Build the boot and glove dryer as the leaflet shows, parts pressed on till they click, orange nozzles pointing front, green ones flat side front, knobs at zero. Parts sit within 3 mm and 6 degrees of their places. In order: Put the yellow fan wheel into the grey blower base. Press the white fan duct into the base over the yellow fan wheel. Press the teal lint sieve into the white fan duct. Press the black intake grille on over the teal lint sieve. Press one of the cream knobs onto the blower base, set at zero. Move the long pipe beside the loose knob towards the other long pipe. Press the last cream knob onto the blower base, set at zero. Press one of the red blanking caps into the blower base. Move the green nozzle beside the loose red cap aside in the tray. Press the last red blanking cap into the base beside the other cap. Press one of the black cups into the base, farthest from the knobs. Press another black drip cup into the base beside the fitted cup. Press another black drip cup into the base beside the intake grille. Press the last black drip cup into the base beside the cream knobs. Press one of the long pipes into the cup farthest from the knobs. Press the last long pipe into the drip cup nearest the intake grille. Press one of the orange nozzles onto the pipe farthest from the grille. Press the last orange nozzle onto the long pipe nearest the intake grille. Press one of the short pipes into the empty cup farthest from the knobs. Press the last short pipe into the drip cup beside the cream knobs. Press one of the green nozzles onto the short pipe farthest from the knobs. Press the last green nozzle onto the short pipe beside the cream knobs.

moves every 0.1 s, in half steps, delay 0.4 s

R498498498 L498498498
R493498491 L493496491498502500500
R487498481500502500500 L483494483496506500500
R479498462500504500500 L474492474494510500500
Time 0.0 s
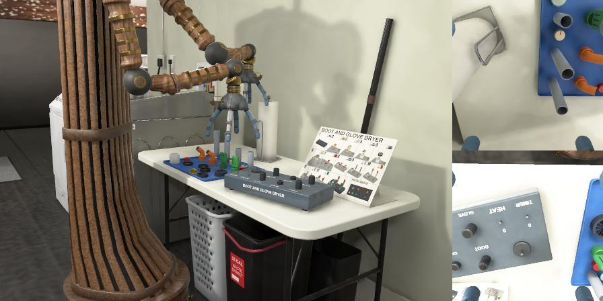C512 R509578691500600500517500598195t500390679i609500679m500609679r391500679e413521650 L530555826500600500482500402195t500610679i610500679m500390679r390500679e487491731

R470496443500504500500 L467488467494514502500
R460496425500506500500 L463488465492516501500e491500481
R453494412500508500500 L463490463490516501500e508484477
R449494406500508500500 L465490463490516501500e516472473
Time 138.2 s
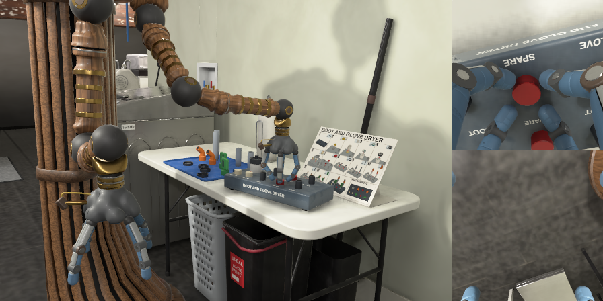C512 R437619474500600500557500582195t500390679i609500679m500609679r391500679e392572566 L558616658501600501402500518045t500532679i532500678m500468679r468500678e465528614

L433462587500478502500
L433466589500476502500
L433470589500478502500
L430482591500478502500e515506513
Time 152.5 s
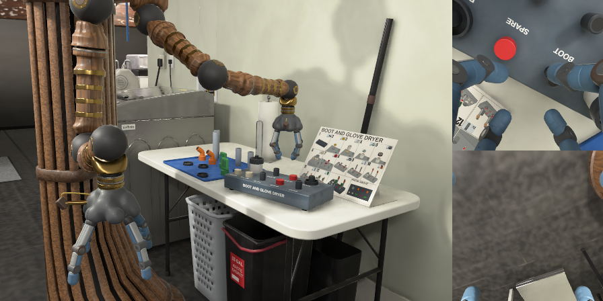C512 R437619474500600500557500582195t500390679i609500679m500609679r391500679e392572566 L565598688501600500417501444066t500543679i543500679m500457679r457500679e487514620

L423496580e508522527
L423500580e512522531
L425504578e509526535
L425506580500502502500e509530541
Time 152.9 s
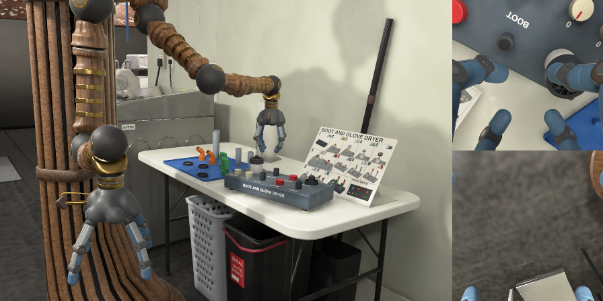C512 R437619474500600500557500582195t500390679i609500679m500609679r391500679e392572566 L549595705501600500417501445066t500543679i543500679m500457679r457500679e486518622

L423510578
L423516578
L425518578
L425520578
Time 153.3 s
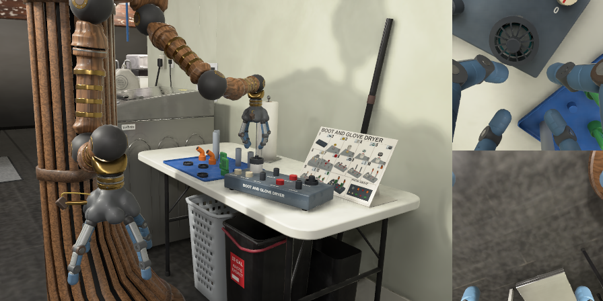C512 R437619474500600500557500582195t500390679i609500679m500609679r391500679e392572566 L533595722501600500417501445066t500543679i543500679m500457679r457500679e487523629

L425520578e505534559
L425518578500502500500e503532560
L425518578e499534564
L424520576e495536566
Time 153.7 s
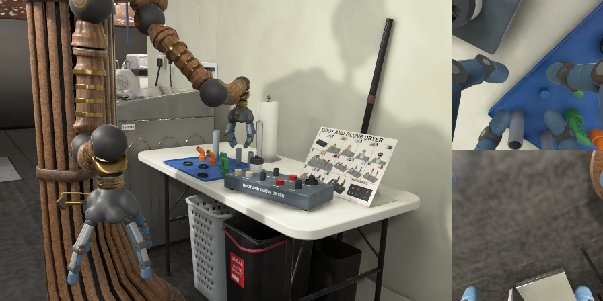C512 R437619474500600500557500582195t500390679i609500679m500609679r391500679e392572566 L517598739500600500416500446066t500543679i543500679m500457679r457500679e489531640

L426520576e492536570
L425518578e490534571
L426518576502502500500e486532573
L428522574e482530573
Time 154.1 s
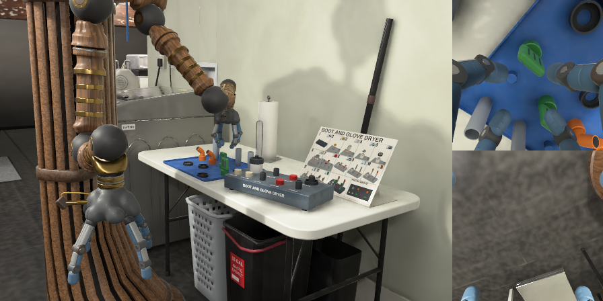C512 R437619474500600500557500582195t500390679i609500679m500609679r391500679e392572566 L501602756500600500416500446066t500543679i543500679m500457679r457500679e489539654

L432534569e479528566
L441546557
L461558541
L476564524
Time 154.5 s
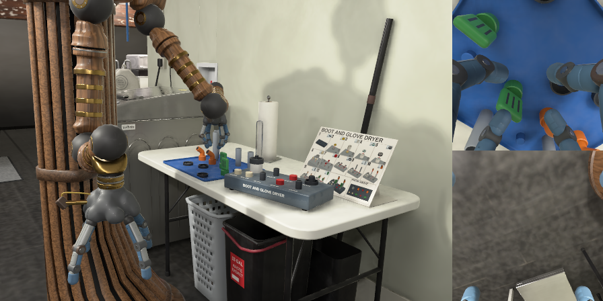C512 R437619474500600500557500582195t500390679i609500679m500609679r391500679e392572566 L484606773500600499415499447066t500543679i543500679m500457679r457500679e487546670

L487554511
L496534504
L498516502
hold
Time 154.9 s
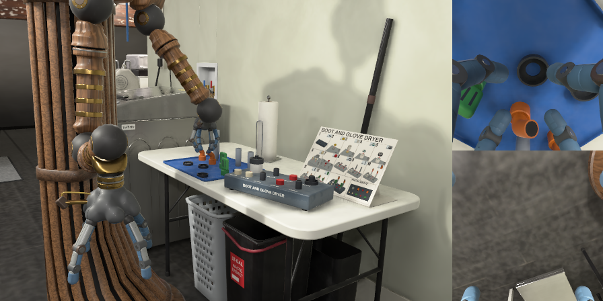C512 R437619475500600500557500582195t500390679i609500679m500609679r391500679e393572566 L472616786500600499415499447066t500543679i543500679m500457679r457500679e482552683

L498498500
hold
hold
hold
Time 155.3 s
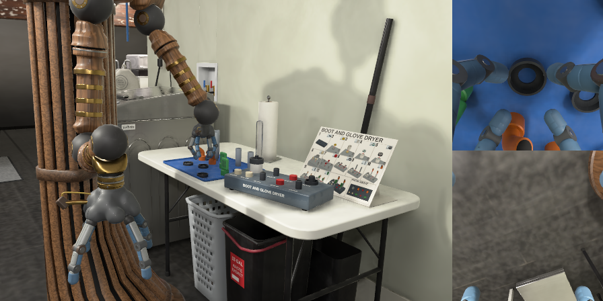C512 R437619474500600500557500582195t500390679i609500679m500609679r391500679e393572566 L471625788500600500415500447066t500543679i543500679m500457679r457500679e479554684

L500500498
hold
hold
hold
L498516500e504498502
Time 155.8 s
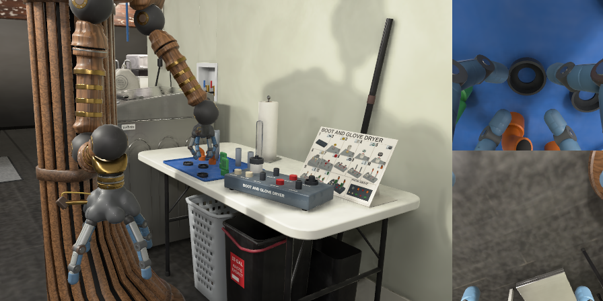C512 R437619474500600500557500582195t500390679i609500679m500609679r391500679e392572566 L471625788500600500415500447066t500543679i543500679m500457679r457500679e479554684

L498534500
L498540500
L498540500
L498532502
